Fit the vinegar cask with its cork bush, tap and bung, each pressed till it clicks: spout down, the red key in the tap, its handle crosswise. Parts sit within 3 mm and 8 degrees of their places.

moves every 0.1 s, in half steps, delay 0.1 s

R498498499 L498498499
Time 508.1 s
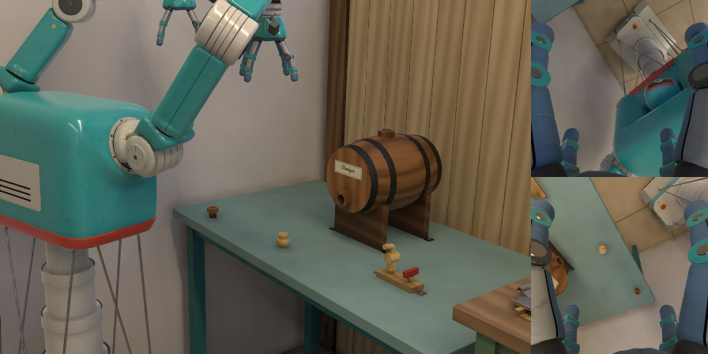C516 R504550627499600499421500561126t500427623i572500623m500572623r428500623e484522562 L447535685500600500580500439126t500573623i573500623m500427623r427500623e383513680

B500500504
B500500516
B500500533
R500498500 B500501548
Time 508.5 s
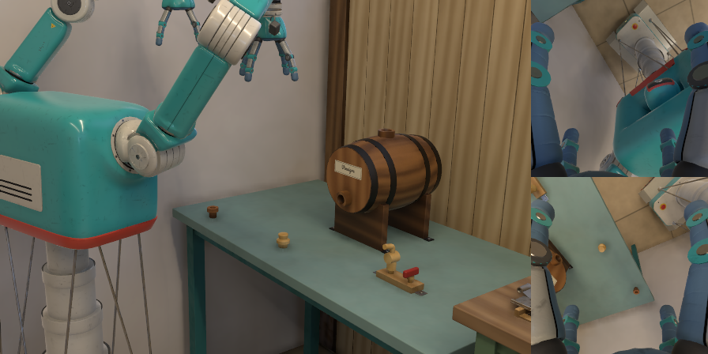C516 R504550631499600499419500559126t500427623i572500623m500572623r428500623e485522564 L445535687500600500581500442126t500573623i573500623m500427623r427500623e382513680

R500498504 B500502558
B500502566
L499498502 B500504570
B500506569
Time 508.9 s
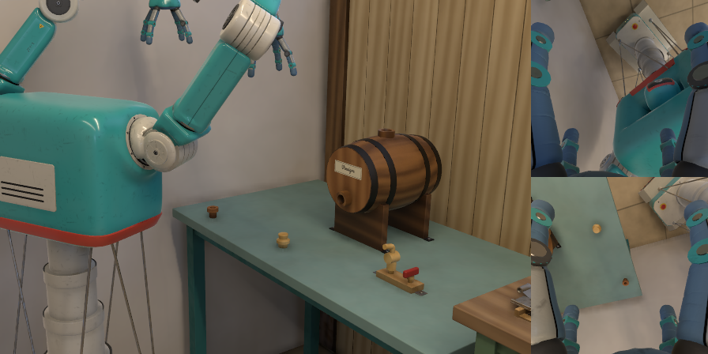C516 R502550652500600499410500544126t500427623i572500623m500572623r428500623e494522581 L435535696500600500590500457126t500573623i573500623m500427623r427500623e374513679

B500507565
B500509556
B500511544
B500512531
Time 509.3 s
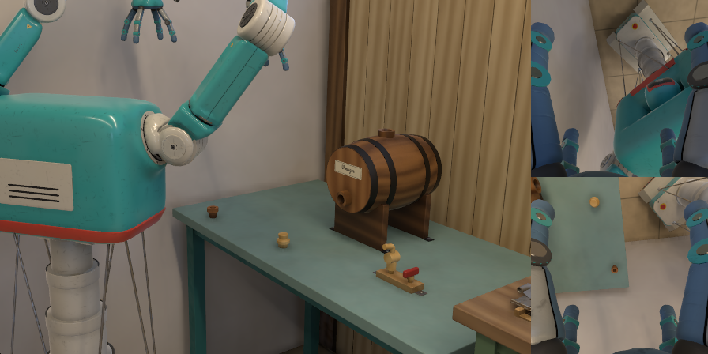C516 R497550672500600499404500527126t500427623i572500623m500572623r428500623e502522602 L423535704500600500596500474126t500573623i573500623m500427623r427500623e365513676

R501498498 L501498498 B501513516
hold
L502496496
R501496494
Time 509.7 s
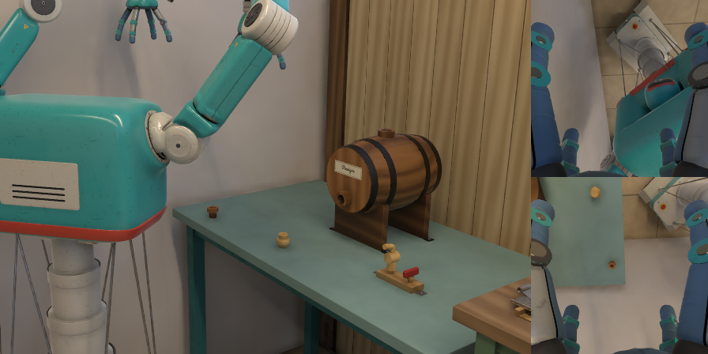C516 R495551677500600499403500523126t500427623i572500623m500572623r428500623e504522609 L420535706500600500598500478126t500573623i573500623m500427623r427500623e363513674

hold
hold
hold
hold
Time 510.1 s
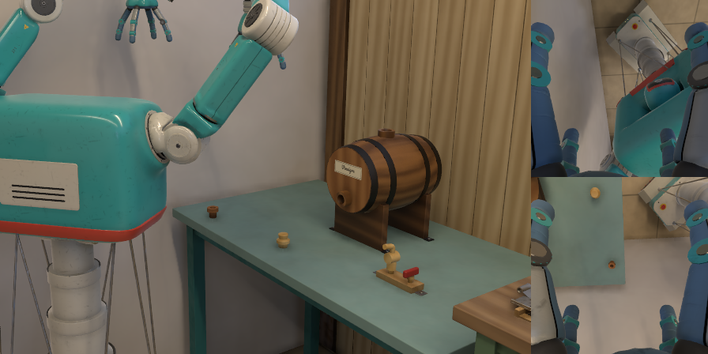C516 R496551677500600499403500523126t500427623i572500623m500572623r428500623e504522609 L420535706500600500598500478126t500573623i573500623m500427623r427500623e363513674

B500500500
R499490497e489484495 L499490497e493494512
R499474497e474460489 L499474497e487482529
R496458498e466442488 L498458499e490474533
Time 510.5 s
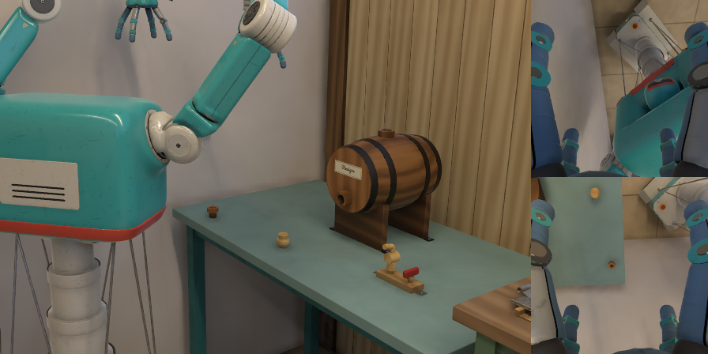C516 R496549676500600499403500523126t500427623i572500623m500572623r428500623e503521608 L420533705500600500598500478126t500573623i573500623m500427623r427500623e363513675

R498448499e468438493 L498448499e501474529
R501448498e481448498 L501448498e506478522
R501454498e496458500 L503454499e505476518
R500458500e500460500 L500458500e502468510
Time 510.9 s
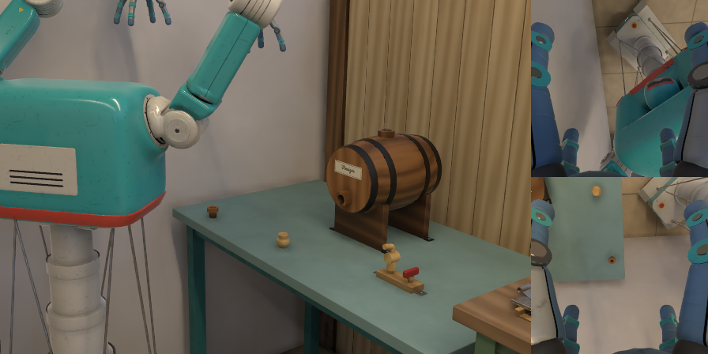C516 R495538676500600499403500523126t500427623i572500623m500572623r428500623e497508607 L420523705500600500597500478126t500573623i573500623m500427623r427500623e362507681

R500466500e503462499 L500466500e493464512
R500482500e505472498 L500482500e488470512
hold
hold
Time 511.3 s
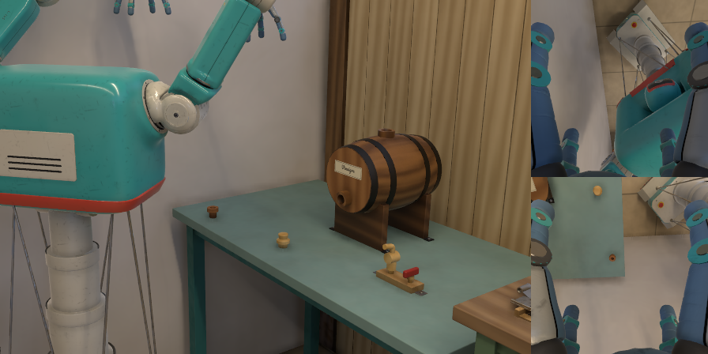C516 R496533676500600499403500523126t500427623i572500623m500572623r428500623e498500607 L420517705500600500597500478126t500573623i573500623m500427623r427500623e361500684

hold
hold
R518516488507504499500t500502500i499500500m500499500r501500500e541530481
R537542481515508500500t500510500i490500500m500490500r510500500e573558462
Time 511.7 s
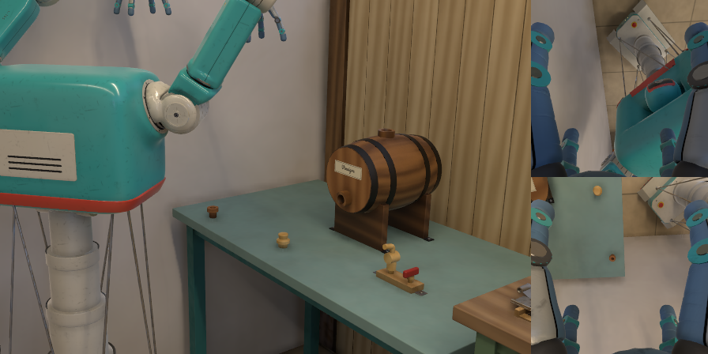C516 R496534676500600499403500523126t500427623i572500623m500572623r428500623e498500607 L420517706500600500597500478126t500573623i573500623m500427623r427500623e361500684

R544570489520508504500t500512500i488500500m500488500r512500500e579574458
R533588503524508506500t500511500i489500500m500489500r511500500e573580466
R512596523520504509500t500508499i490500499m500490499r510500499
R498596536518500510500t500506500i489500500m500489500r511500500
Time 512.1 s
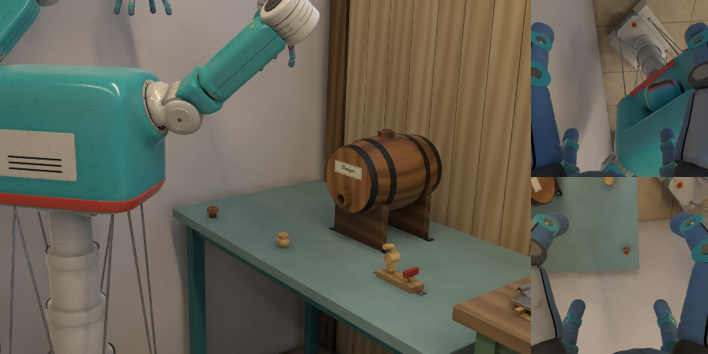C516 R504551676497599516404493529107t500440623i560500624m500560624r440500624e514516599 L420517705500600500597500478126t500573623i573500623m500427623r427500623e361500684

R491594542513498510500t500505500i489500500m500489500r511500500
R484592548510496511500t500505500i488500500m500488500r512500500e546566531
R479586548509494510500t500506500i490500500m500490500r510500500e562608557
R476582551507494509500t500507500i496500500m500496500r504500500e559624571
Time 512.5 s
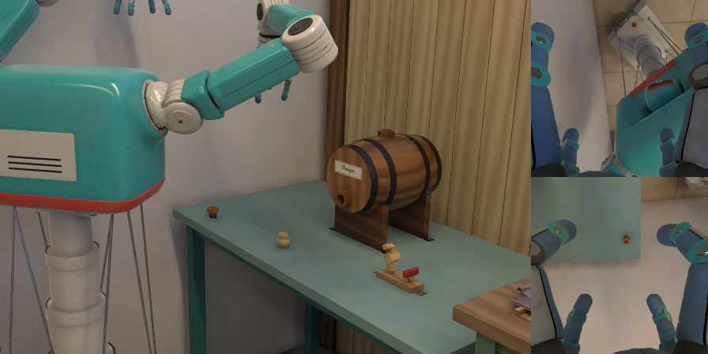C516 R501572685488596525405482525087t500447623i547500623m500547623r453500623e525531602 L420517705500600500597500478126t500573623i573500623m500427623r427500623e361500684

R471580557505494509500t500508500i496500500m500496500r504500500e537606575
R465580557503494508500t500505500i499500500m500499500r501500500e522598575
R463578556502492505500t500506499i484500497m500484497r516500497e510586572
R465578557500492504500t500502500i498500500m500498500r502500500
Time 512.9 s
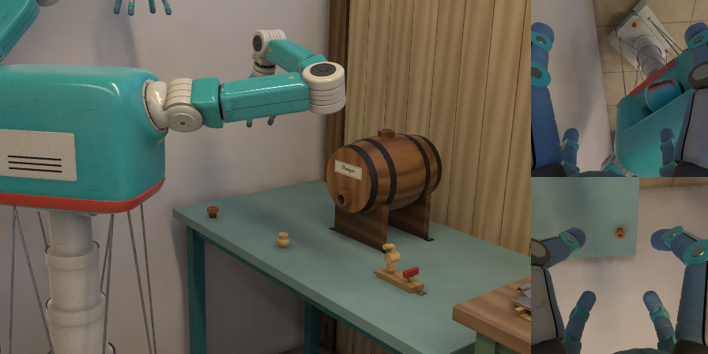C516 R494591698481594527405475520075t500455623i543500623m500543623r457500623e535556619 L420517706500600500597500478126t500573623i573500623m500427623r427500623e361500684

R464578559498494504500t500510499i488500498m500488498r512500498
R461578560497496503500t500502500i506500501m500506501r494500501
R459574561497496501500
R458574558496494498500
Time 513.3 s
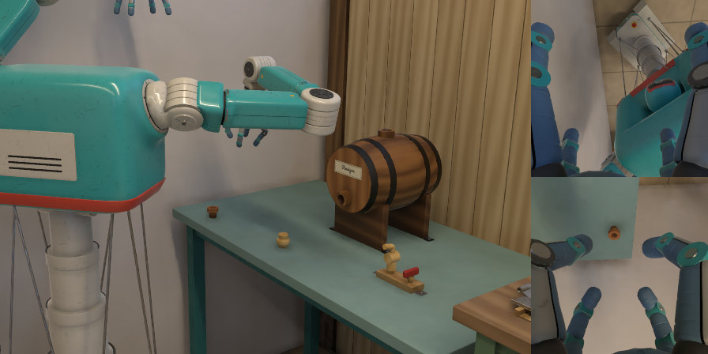C516 R486609711477594524405473516062t500461623i536500623m500536623r464500623e533572635 L420517706500600500597500478126t500573623i573500623m500427623r427500623e361500684

R457574560494496498500
R457572560493498495500
R457572560491498492500
R455572559491498492500
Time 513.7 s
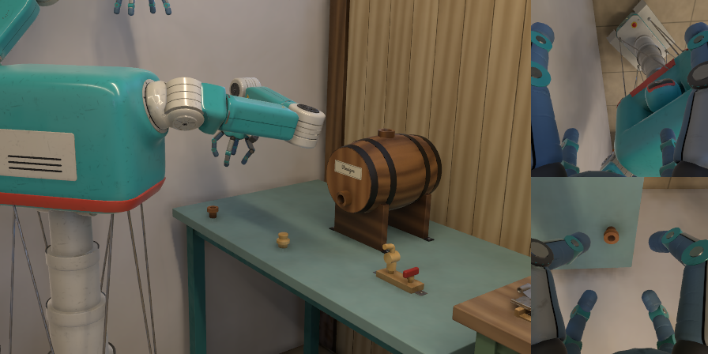C516 R476626724479596518404476514069t500459623i541500623m500541623r459500623e525584652 L420517706500600500597500478126t500573623i573500623m500427623r427500623e361500684

R452572560490500489500
R454572561488502486500
R456570557487502484500
R458566552486502481500
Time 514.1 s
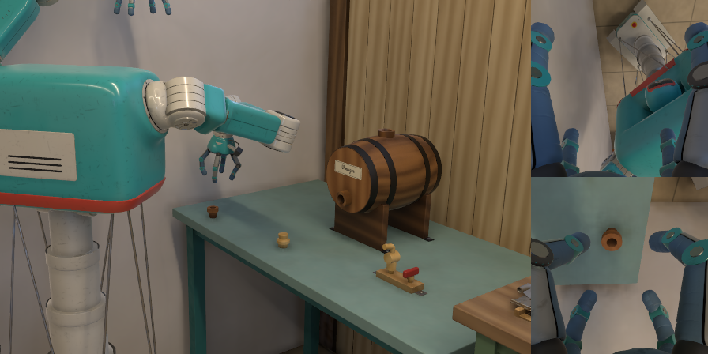C516 R467643738488599509402486516069t500459623i541500623m500541623r459500623e511591669 L420517706500600500597500478126t500573623i573500623m500427623r427500623e361500684

R468554539488504482500
R478540525491504485500
R491522511
R497506501
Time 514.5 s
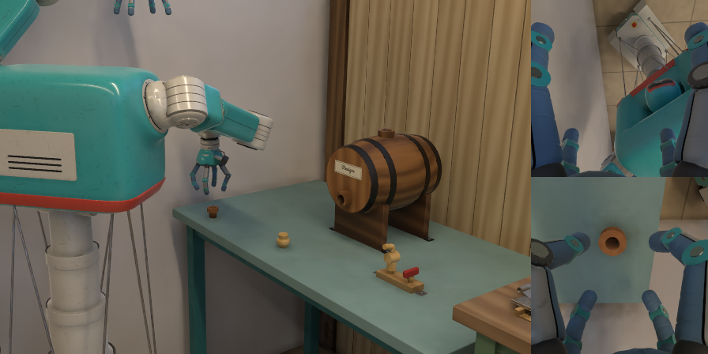C516 R461655745500600500402500518069t500459623i541500623m500541623r459500623e494593681 L420517706500600500597500478126t500573623i573500623m500427623r427500623e361500684

R501498498500500500500
hold
R498496499
hold
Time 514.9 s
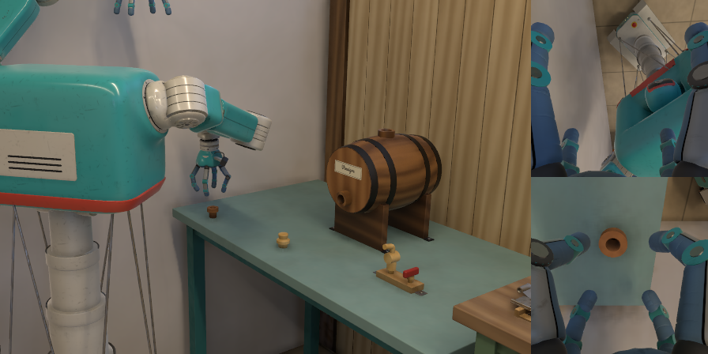C516 R461655745500600500402500518069t500459623i541500623m500541623r459500623e493593682 L420517706500600500597500478126t500573623i573500623m500427623r427500623e361500684

hold
hold
R498494499
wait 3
R502514501t500505500i495500500m500495500r505500500
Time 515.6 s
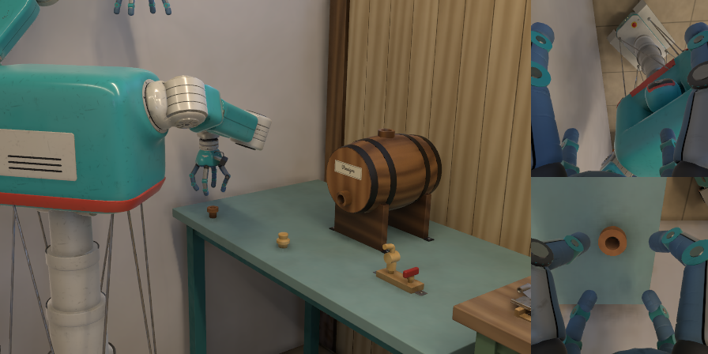C516 R461655746500600500402500518069t500459623i541500623m500541623r459500623e493593682 L420517706500600500597500478126t500573623i573500623m500427623r427500623e361500684

R506532502
R507544503500502500500i495500500m500495500r505500500
R505546504t500504500i495500500m500495500r505500500
R502542501t500504500i495500500m500495500r505500500
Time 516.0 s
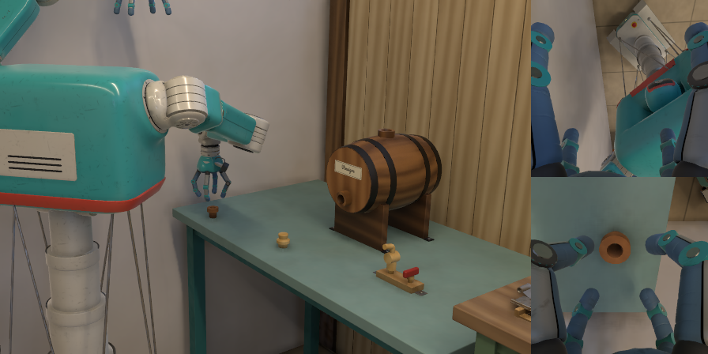C516 R462661746500600500402500519061t500463623i537500623m500537623r463500623e491596682 L420517706500600500597500478126t500573623i573500623m500427623r427500623e361500684

R500536500t500504500i495500500m500495500r505500500
R500524500t500504500i495500500m500495500r505500500
R501514498t500504500i495500500m500495500r505500500
Rt500504500i495500500m500495500r505500500
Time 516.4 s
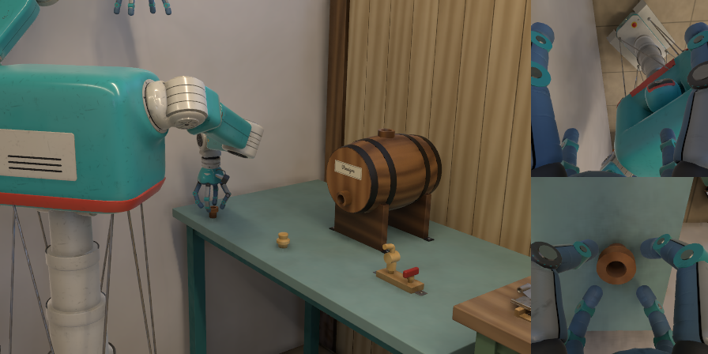C516 R462670747500600500402500519051t500468623i532500623m500532623r468500623e488599682 L420517706500600500597500478126t500573623i573500623m500427623r427500623e361500684

R499500497t500504500i495500500m500495500r505500500
Rt500504500i495500500m500495500r505500500
Rt500504500i495500500m500495500r505500500
Rt500504500i495500500m500495500r505500500
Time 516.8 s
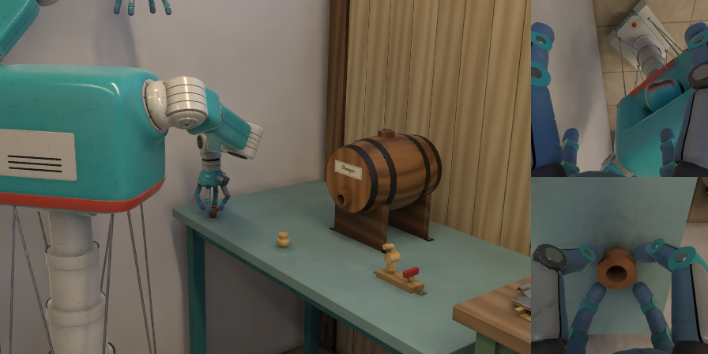C516 R462671747500600500402500519041t500473623i527500623m500527623r473500623e487599682 L420517706500600500597500478126t500573623i573500623m500427623r427500623e361500684

Rt500504501i495500500m500495500r505500500
Rt500504501i495500500m500495500r505500500
Rt500499500i497500500m500499500r501500500
Rt500507496i489500495m500488495r512500495
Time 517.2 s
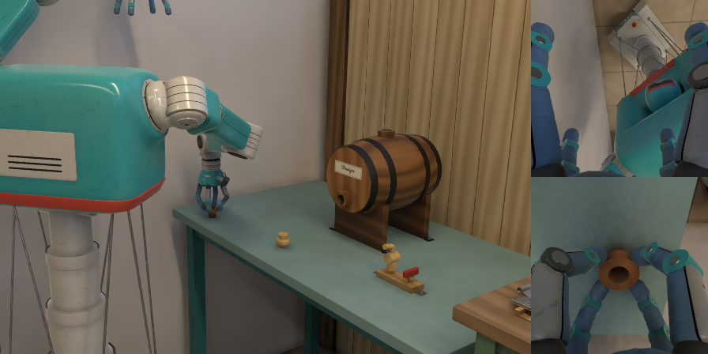C516 R462671747500600500402500519034t500476624i523500624m500523624r477500624e487599682 L420517706500600500597500478126t500573623i573500623m500427623r427500623e361500684

Rt500515492i478500488m500478488r523500488
R501494498t500521489i471500482m500471482r530500482
R506480496505500504500m500472483
R515468491512500507500i473500484m500473484
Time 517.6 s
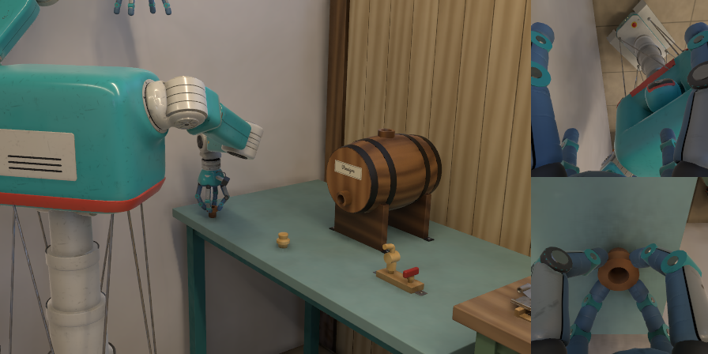C516 R462671747500600500402500519030t500478622i520500623m500521622r479500623e488599682 L420517706500600500597500478126t500573623i573500623m500427623r427500623e361500684

R535470478518500514500
R555478467526498520500
R571482457531500520500
R576484450533502521500
